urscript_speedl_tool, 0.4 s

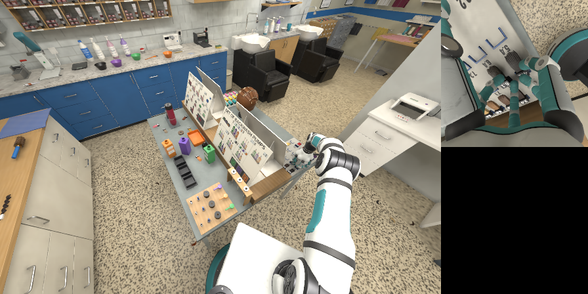R 544 867 572, 0 100 -1, -86 0 -51, 90, tips 0 -119 127, 26 -8 146, 11 14 143, -14 18 146, -27 -9 147. Base. Head 25 50. Camera 904, 0 77 64, 100 0 0

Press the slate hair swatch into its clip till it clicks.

speedl(in_tool([-0.001, -0.010, -0.071, 0.00, -0.01, 0.08]), a=5)
rq_move(93)
set_thumb([0.000, 0.000, 0.000])
set_index([0.000, 0.000, 0.000])
set_middle([0.003, 0.012, -0.001])
set_ring([0.000, 0.000, 0.000])
set_little([0.000, 0.000, 0.000])
set_base([0.000, 0.000, 0.000])
set_head([0.00, 0.00])
